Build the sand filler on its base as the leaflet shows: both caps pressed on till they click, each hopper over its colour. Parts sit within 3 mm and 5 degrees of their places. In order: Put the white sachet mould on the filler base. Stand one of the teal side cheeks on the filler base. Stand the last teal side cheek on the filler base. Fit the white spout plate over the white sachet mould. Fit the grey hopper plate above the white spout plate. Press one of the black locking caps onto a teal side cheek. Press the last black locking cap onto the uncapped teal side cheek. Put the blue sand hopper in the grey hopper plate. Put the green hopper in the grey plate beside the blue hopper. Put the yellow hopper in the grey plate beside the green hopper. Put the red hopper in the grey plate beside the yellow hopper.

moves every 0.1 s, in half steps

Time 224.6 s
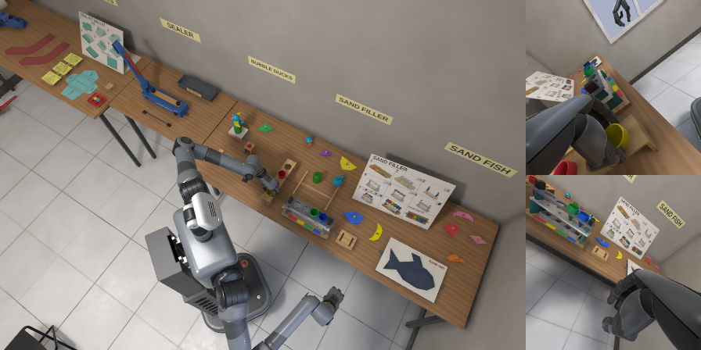C563 R551911306500600501567500574022t517527623i525566625m506566625r487540567e461861237 L483928445500600500415500553037t516481623i526428625m506427624r487459558e384841463

L502500501t502485497r500499499e474564464
L502500501501502498500e478566459
L502500501e482570452
Le486572447
L502498501e493570443
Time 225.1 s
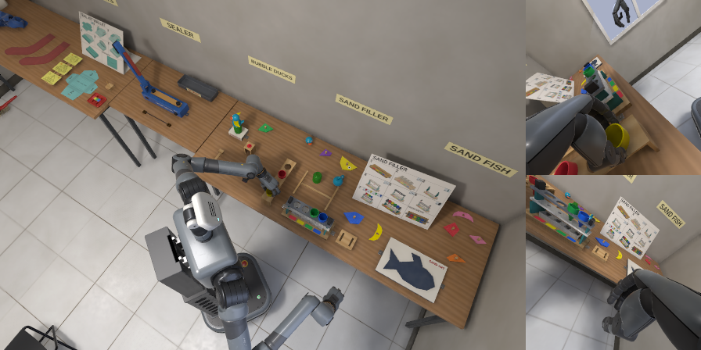C563 R551911306500600501567500574022t517527623i525566625m506566625r487540567e461861237 L483929445500600499415500553037t516481623i526428625m506427624r486458557e378859452

Le498568441
Le502548456
hold
hold
hold
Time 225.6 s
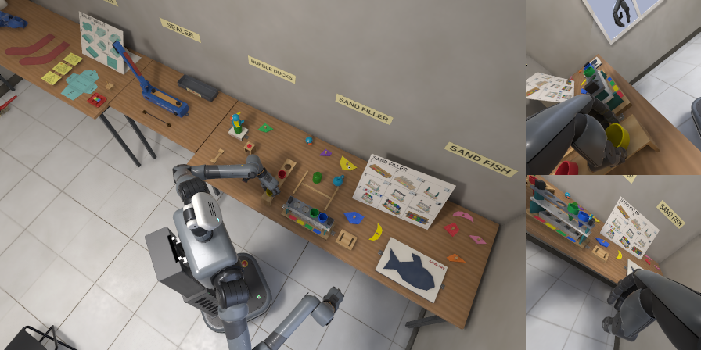C563 R551911306500600501567500574022t517527623i525566625m506566625r487540567e461861237 L483928445500600500415500553037t516481623i526428625m506427624r486458557e378869443

L500484500
L500464500
L501438498
L501418498
L498406499
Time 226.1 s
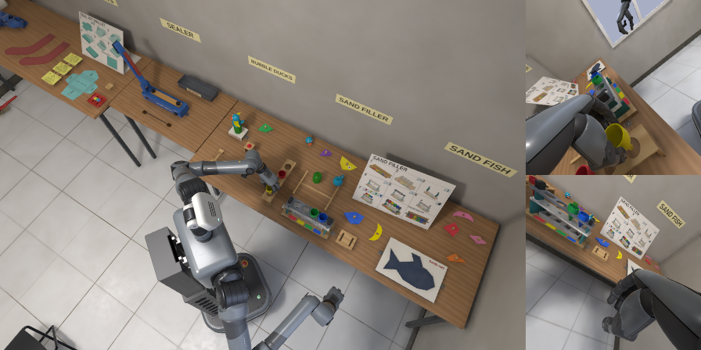C563 R551911306500600501567500574022t517527623i525566625m506566625r487540567e461861237 L483913445500600500415500553037t516481623i526428625m506427624r486458557e377865446

L501400498
L508400496502496501500e508484520
L517404493502488501500
L541426484499472502500
L567450475499454502500
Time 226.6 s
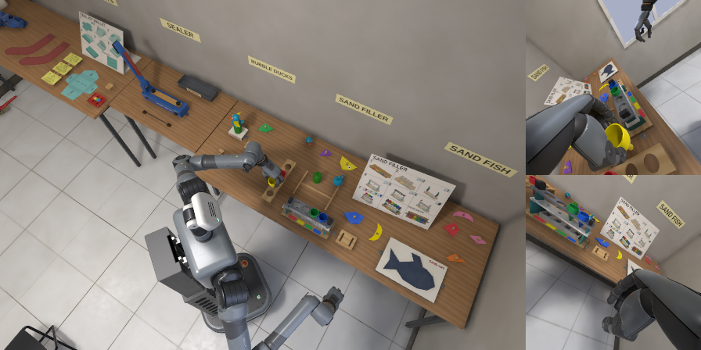C563 R551911306500600501567499574022t517527623i525566625m506566625r487540567e461862237 L490890443499600501408499539037t516481623i526428625m506427624r486458557e381861451

L583478472499442502500e572526506
L586496467500438500500e580540494
L584506460501438498500e587544484
L580508454501438498500e596544476
L575508449500438500500e604542464
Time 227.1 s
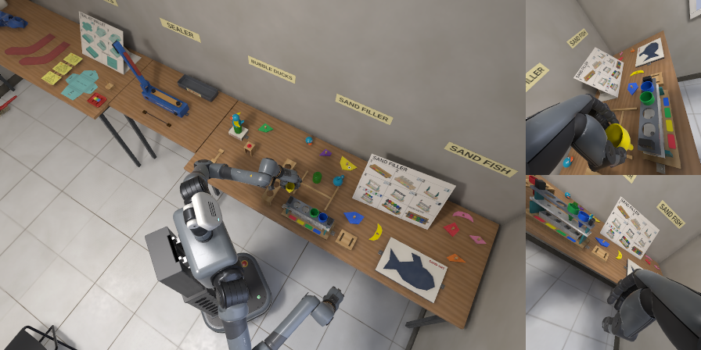C563 R551911306500600501567500574022t517527623i525566625m506566625r487540567e461861237 L512889433499600500401499483037t516481623i526428625m506427624r486458557e403871450

L573510444500438500500
L573510437500438500500
L567512436503440499500
L554528444503450499500
L538544460500464500500
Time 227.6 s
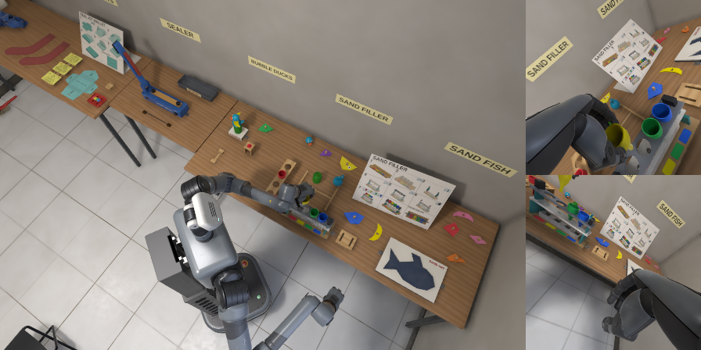C563 R551911306500600501567500574022t517527623i525566625m506566625r487540567e461861237 L528892418499600500421500439037t516481623i526428625m506427624r486458557e431878435

L519542479500480500500
L506528494
L500516500
L499506502
hold
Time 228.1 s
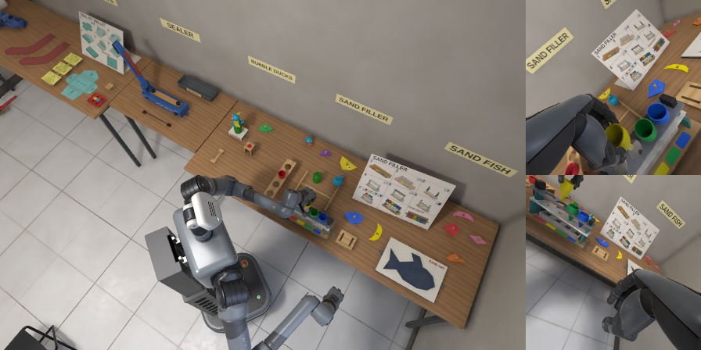C563 R551911306500600501567500574022t517527623i525566625m506566625r487540567e461861237 L531899415499600500427500432037t516481623i526428625m506427624r486458557e433880431

hold
L500500500
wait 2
L498504499497500497500
L496512501496500494500
L496518501497500495500
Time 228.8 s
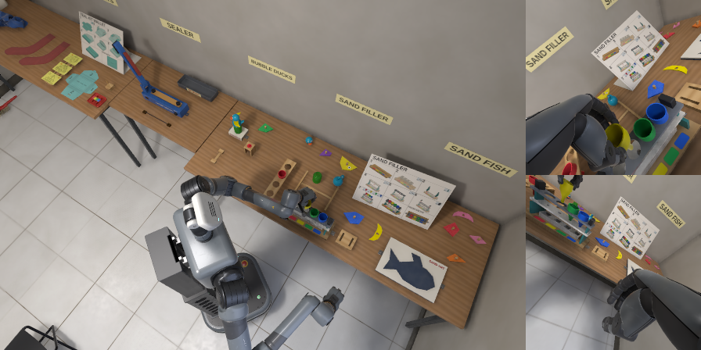C563 R551911306500600501567500574022t517527623i525566625m506566625r487540567e461861237 L531900415501600499427500432037t516481623i526428625m506427624r486458557e431880432

L496524501497500495500
L498534499
L500540500
L500536500
L500530500
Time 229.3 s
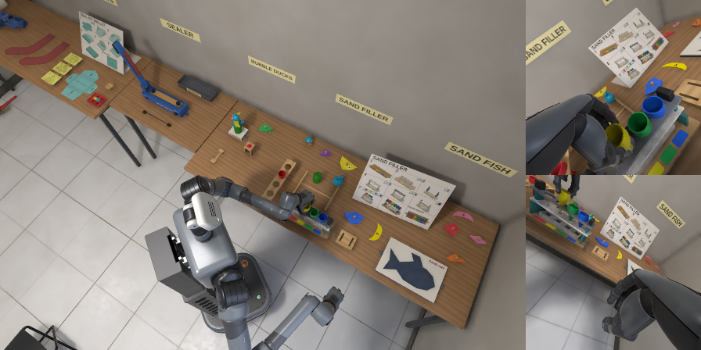C563 R551911306500600501567500574022t517527623i525566625m506566625r487540567e461861237 L530909416504600498427501432037t516481623i526428625m506427624r486458557e427882431

L500522500
L500516500
L500512500
L500510500
L500510500
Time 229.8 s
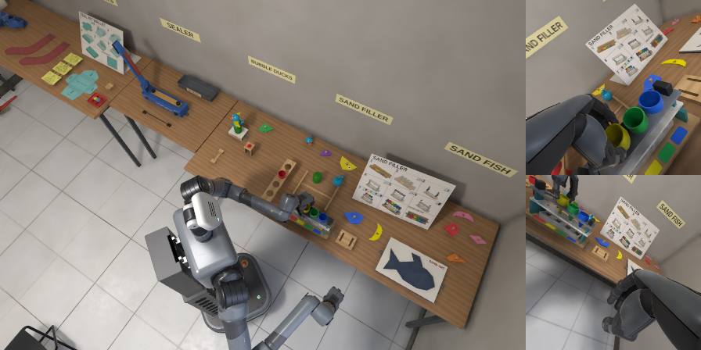C563 R551911306500600501567500574022t517527623i525566625m506566625r487540567e461861237 L530914415504600498426501432037t516481623i526428625m506427624r486458557e426882430

L500512500
L500512500
L498512499
L497512501
L497514501
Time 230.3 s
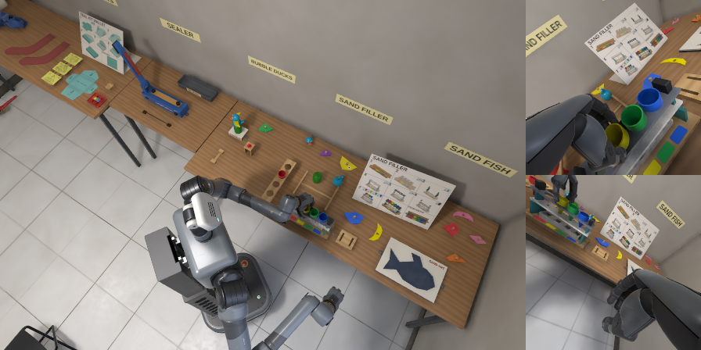C563 R551911306500600501567499574022t517527623i525566625m506566625r487540567e461861237 L530916415504600498426502432036t516481623i526428625m506427624r486458557e425883430

hold
hold
L499508502499498502500t501492499i500504499m500504499
L497506501t500499500i500500501m500501500
L498504499t500501500i500499500m500499500
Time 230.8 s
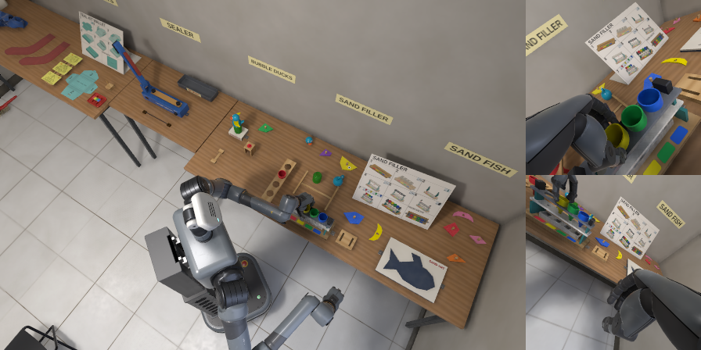C563 R551911306500600501567499574022t517527623i525566625m506566625r487540567e461861237 L530916415504600498427502432039t516482623i526427625m506427624r486458557e425883430

Lt500501500i500498500m500498500
L500504500t500502500i500498499m500498500
L499500502t500503500i500497500m500497500
L500484500t500508500i501491500m500492500r500501503
L499466502500502500500t500513500i501486500m500487500r500501505
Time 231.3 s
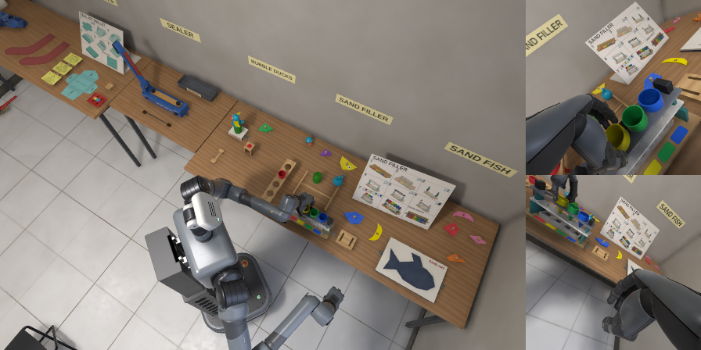C563 R551911306500600501567500574022t517527623i525566625m506566625r487540567e461861237 L530914415504600498427501432052t516488623i527420625m506420624r487458559e426883430

L496442507500506500500i501488500m500488500r500501505
L489428520500510500500r500501505
L477444545502524501500r500501505
L466476573501538503500
L457504587501544503500e421466569
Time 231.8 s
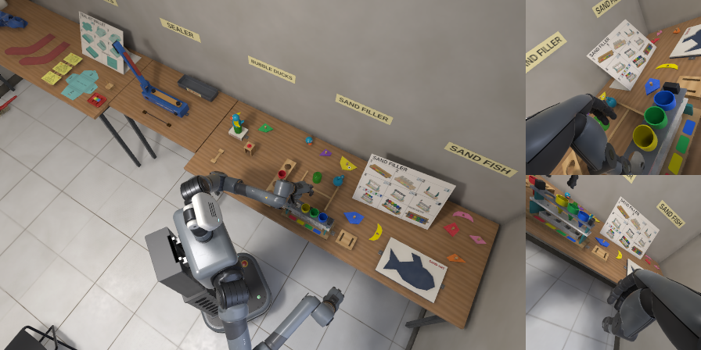C563 R551911306500600501567499574022t517527623i525566625m506566625r487540567e461861237 L525902427502600498414501449070t516497623i527410625m506410624r487460566e420879438

L456518591502546501500
L456524591502546501500
L456526589500546500500
L457526587502546501500
L458526590502546501500
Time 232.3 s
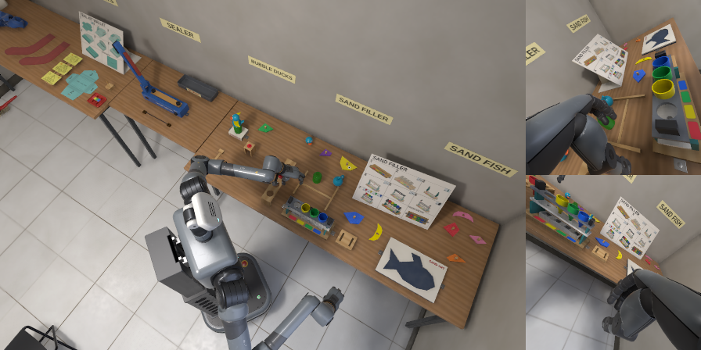C563 R551911306500600501567499574022t517527623i525566625m506566625r487540567e461861237 L512909452500600499400500491070t516497623i527410625m506410624r487460566e400866453

L458526590502546501500
L459526588502546501500
L461528580502542501500
L468528565502534501500
L481526538500520500500
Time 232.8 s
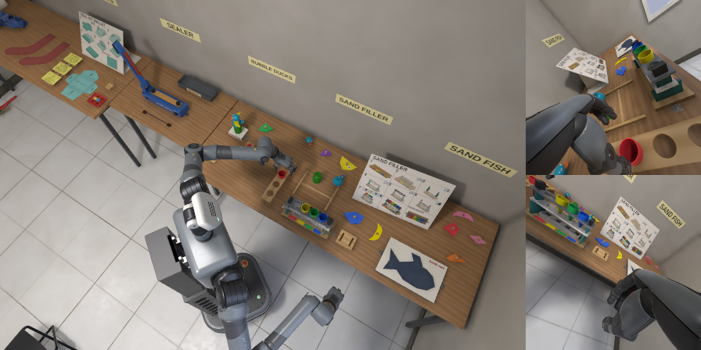C563 R551911306500600501567500574022t517527623i525566625m506566625r487540567e461861237 L503917473499600501404499527070t516497623i527410625m506410624r487460566e395853461

L493522515500508500500
L499514502
L501506498
L501502498
hold
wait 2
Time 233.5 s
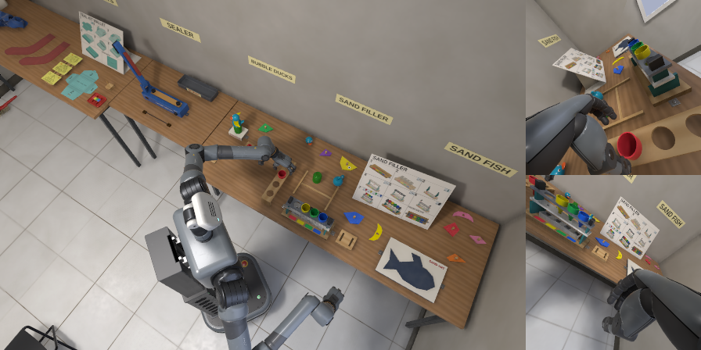C563 R551911306500600501567500574022t517527623i525566625m506566625r487540567e461861237 L502919473499600501404499529070t516497623i527410625m506410624r487460566e395853461

L492510498t501493501i500504500m500505501
L487520496498500499500
L486530498t500494500i500504500m500505500
L490536499t500497500i500504500m500505500
L496532499500502500500t500497500i500504500m500505500
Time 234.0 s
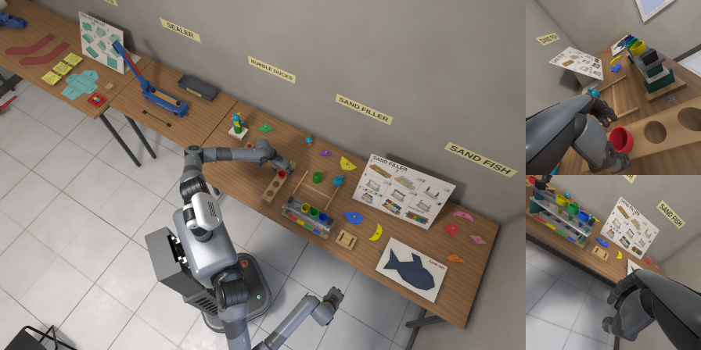C563 R551911306500600501567500574022t517527623i525566625m506566625r487540567e461861237 L500925473500600500404500529057t517490624i527415625m506416625r487460566e394855460

L500522500t500496500i500504500m500505500
L500512500i500505500m500505500
Lt500496500i500505500m500506500
Lt500496500i500505500m500506500
Lt500496500i500505500m500506500
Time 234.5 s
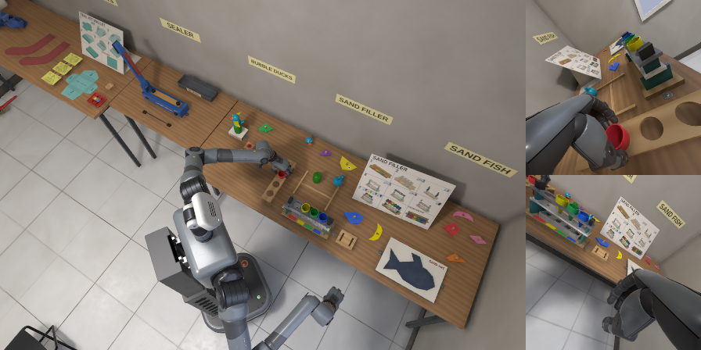C563 R551911306500600501567500574022t517527623i525566625m506566625r487540567e461861237 L500928472500600500405500530044t517485624i526423625m506425625r487460566e395857459

Lt500496500i499506500m500501500
Lt500496500i499506500
Lt500499500i499506500
Lt500497499i500502499m500504498
Lt501491498i500505499m500507498r500500498
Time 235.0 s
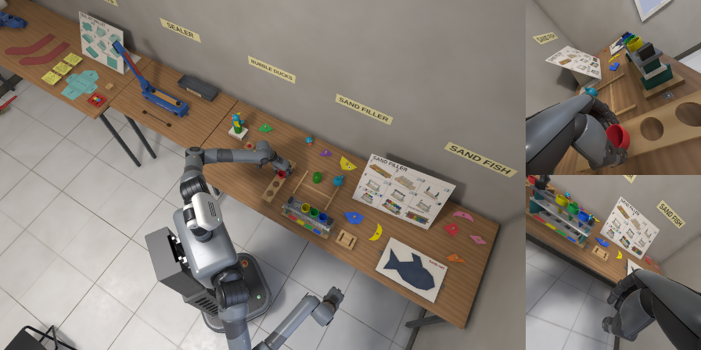C563 R551911306500600501567500574022t517527623i525566625m506566625r487540567e461861237 L500928472500600500405500530039t517482624i526428625m506426625r487460566e395856459

Lt501484497i499507498m500509498r500500497
Li499508498r500500497
Lt501485497i499509498m500509498r500500497
L500496500r500500497
L500482500r500500497
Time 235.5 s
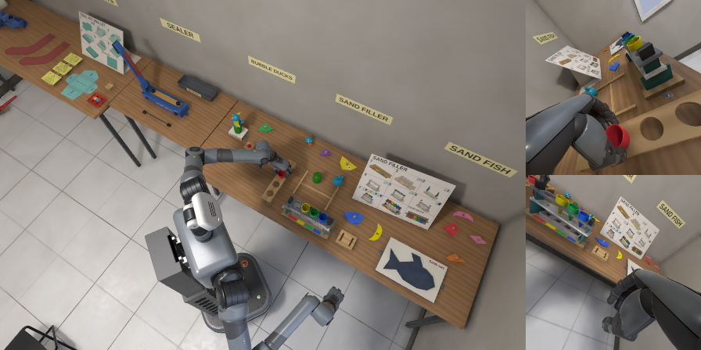C563 R551911306500600501567500574022t517527623i525566625m506566625r487540567e461861237 L500928472500600500405500530036t517480623i526428624m506427625r487460562e395856459

L500462500r500500497
L498436499
L499414496500498500500i499508499r500499497
L506406481500490500500
L514412464500480500500
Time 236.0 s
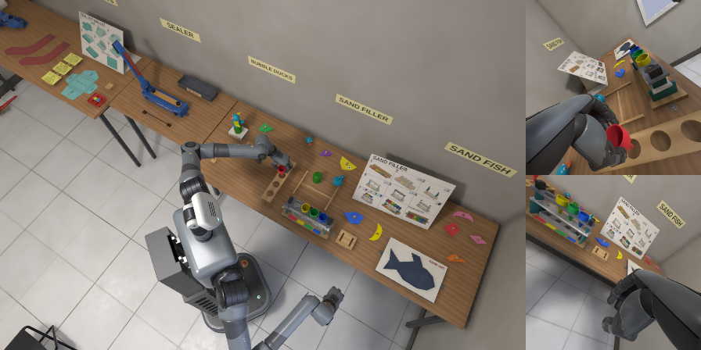C563 R551911306500600501567500574022t517527623i525566625m506566625r487540567e461861237 L500910471500600500404500526036t517481623i526429625m506427625r487459557e391849462

L522432438499464502500r500499499
L532452416499452502500
L537462405498444499500
L539464405498442499500
L538466407500442500500
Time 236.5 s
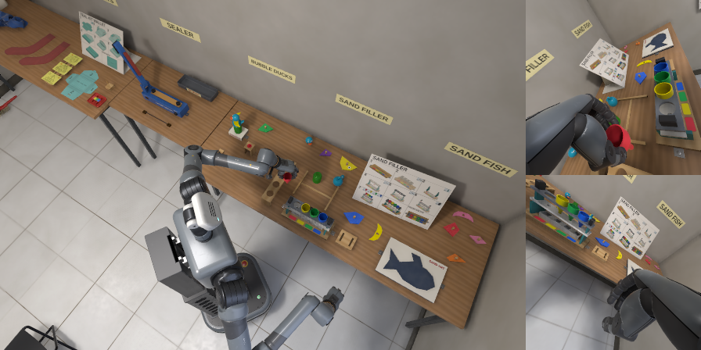C563 R551911306500600501567500574022t517527623i525566625m506566625r487540567e461861237 L508896450500600500401500483036t517481623i526429625m506427625r487458557e395856460

L540466410500442500500
L540468408500442500500
L538478409502444501500
L530512428502454501500
L520544452500468500500
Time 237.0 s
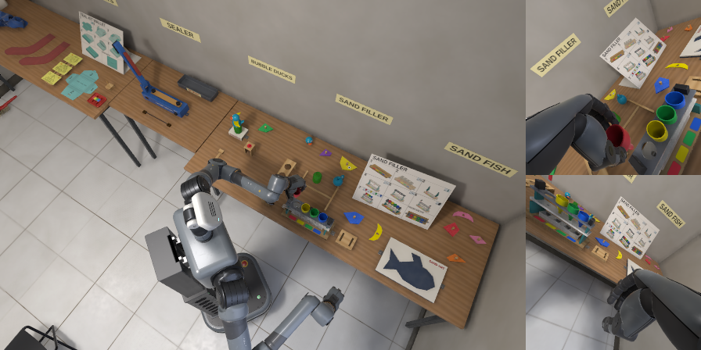C563 R551911306500600501567500574022t517527623i525566625m506566625r487540567e461861237 L518890428501600500420501440036t517481623i526429625m506427625r487458557e421870449

L508548475500484500500
L502532494
L499518502
L499508502
hold
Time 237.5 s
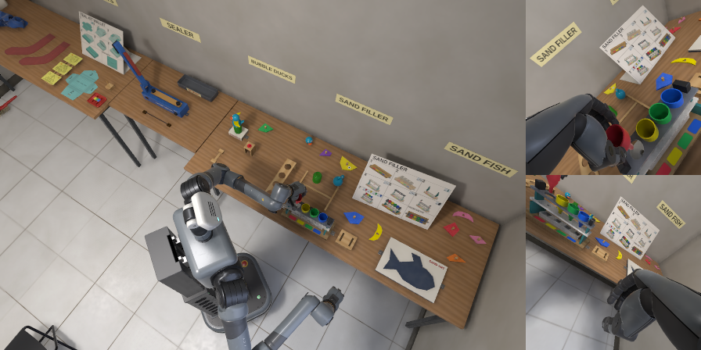C563 R551911306500600501567500574022t517527623i525566625m506566625r487540567e461861237 L520899423500600501427501432036t517481623i526429625m506427625r487458557e422873445

hold
hold
hold
hold
L500502500
L501510498496500499500
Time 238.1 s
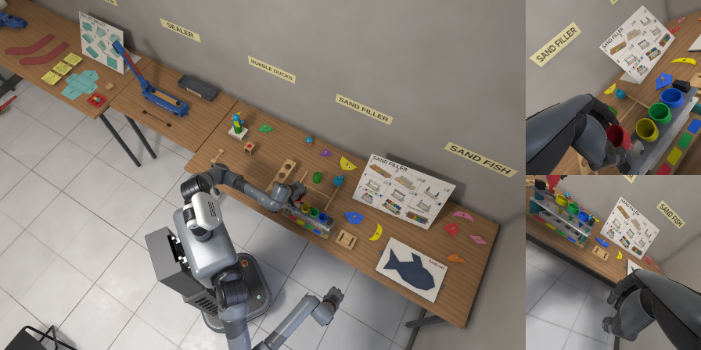C563 R551911306500600501567500574022t517527623i525566625m506566625r487540567e461861237 L520899423500600501427501432036t517481623i526429625m506427625r487458557e422873445

L499522496
L499534497496500499500
L501542498
L500544500
L500538500
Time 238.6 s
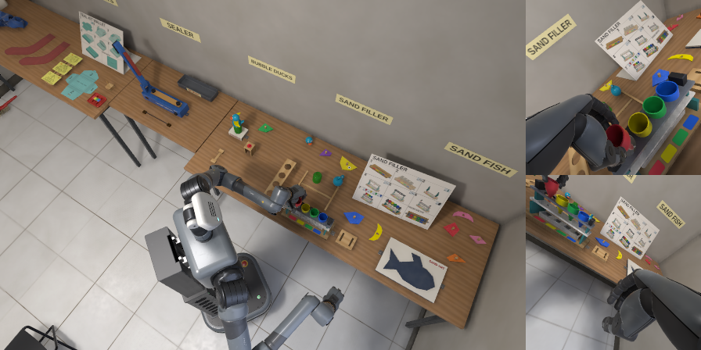C563 R551911306500600501567500574022t517527623i525566625m506566625r487540567e461861237 L520908422501600498427499432036t517481623i526429625m506427625r487458557e419875444

L500526500
L500516500
L500512500
L500512500
L500512500
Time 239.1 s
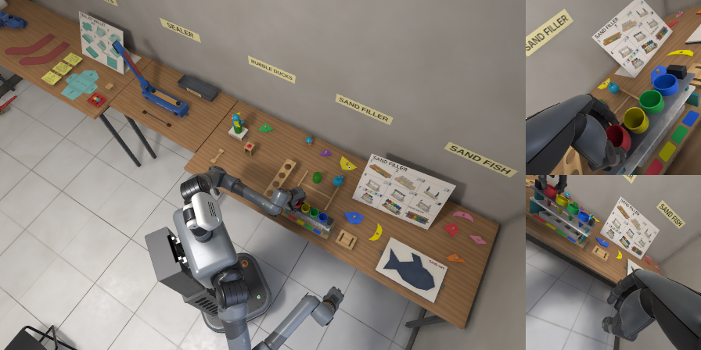C563 R551911306500600501567499574022t517527623i525566625m506566625r487540567e461861237 L520913422501600498427500432036t517481623i526429625m506427625r487458557e418876443

L500510500
L500510500
L500512500
L500512500
L499514502
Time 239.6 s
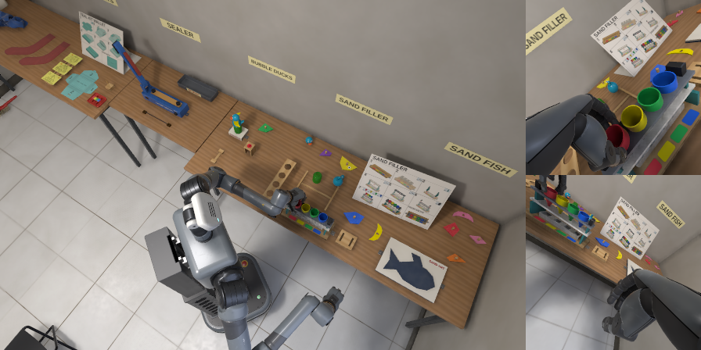C563 R551911306500600501567499574022t517527623i525566625m506566625r487540567e461861237 L520915422502600498427500432036t517481623i526429625m506428625r487458557e418877442

hold
hold
L497508501t501488499i500505499m500505499r500499500
L497504501t500496500i500502500m500502500r500499500
Lt500501500i500499500m500499500r500501500
L500504500t500501500i500499500m500499500r500501500
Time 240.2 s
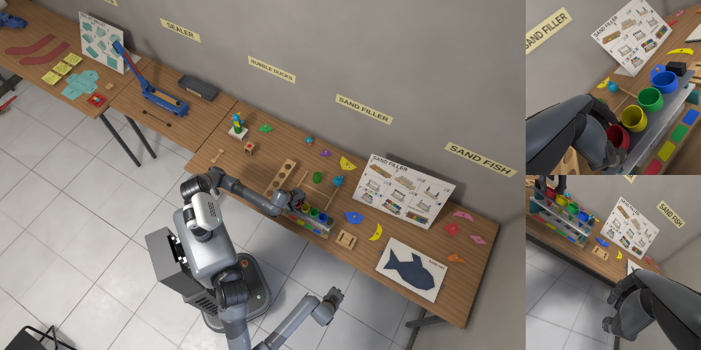C563 R551911306500600501567500574022t517527623i525566625m506566625r487540567e461861237 L520915422501600498427500432038t517482623i526428625m506427625r486457557e417877442

Lt500501500i500498500m500498500
L500498500t500502500i500498500m500498500
L500486500t500506500i501493500m500494500r500500502
L499470502t500510500i501488500m500490500r500501505
L499446504t500506500r500502506
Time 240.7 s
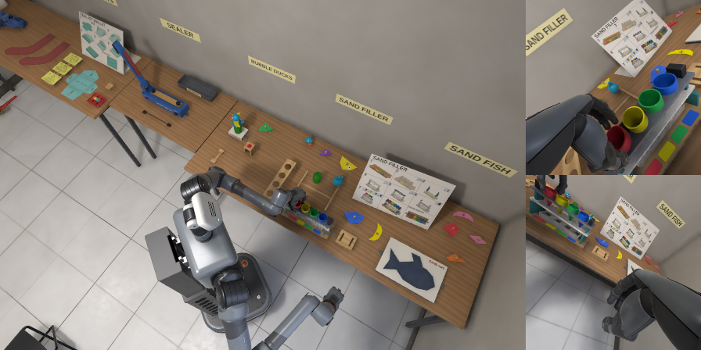C563 R551911306500600501567500574022t517527623i525566625m506566625r487540567e461861237 L520912422501600498427500432052t517489624i527420625m506420625r487459559e418876443

L496428507r500501506
L492416512r500500505
L488412517e514480521
L489416520r500500502
L490428518
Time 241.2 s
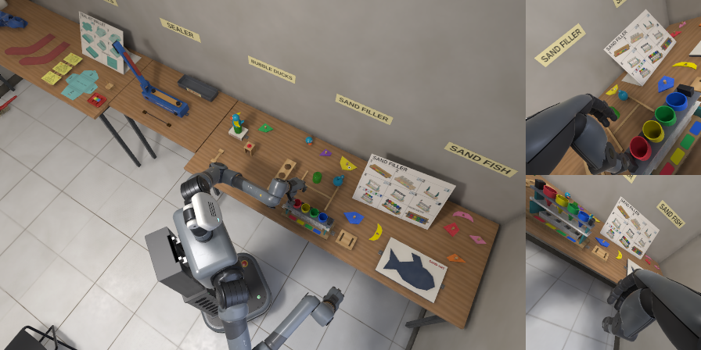C563 R551911306500600501567500574022t517527623i525566625m506566625r487540567e461861237 L518891426502600498427500432060t517491623i527415625m506415625r487460566e421873447

L494450513
L496472507
L499486504
hold
L500500500
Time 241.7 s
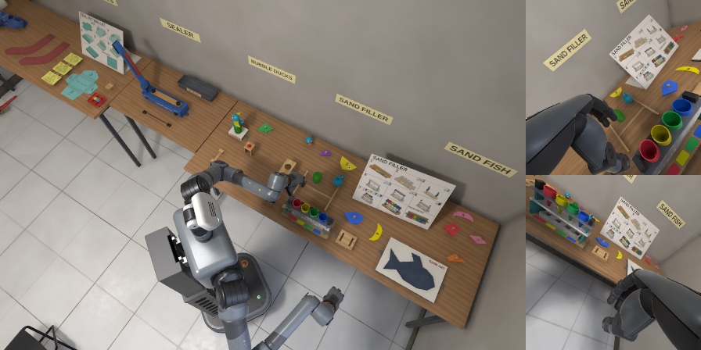C563 R551911306500600501567500574022t517527623i525566625m506566625r487540567e461861237 L517883428501600498427499432060t517491623i527415625m506415625r487460566e422871448

hold
hold
hold
hold
hold
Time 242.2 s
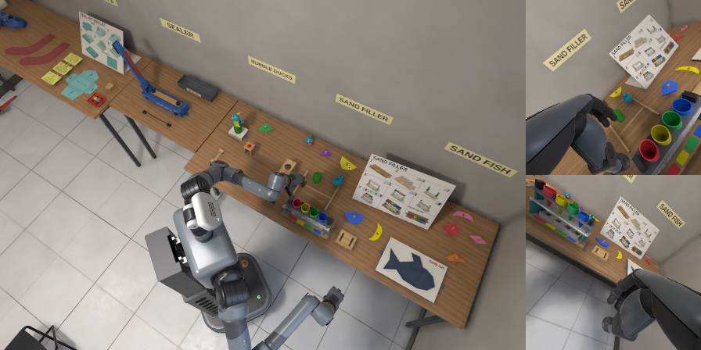C563 R551911306500600501567500574022t517527623i525566625m506566625r487540567e461861237 L517883428501600498427499432060t517491623i527415625m506415625r487460566e422871448

hold
hold
hold
hold
hold
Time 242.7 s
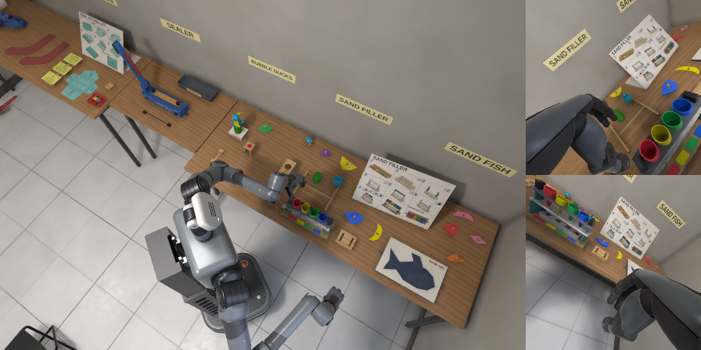C563 R551911306500600501567500574022t517527623i525566625m506566625r487540567e461861237 L517883428501600498427499432060t517491623i527415625m506415625r487460566e422871448

done
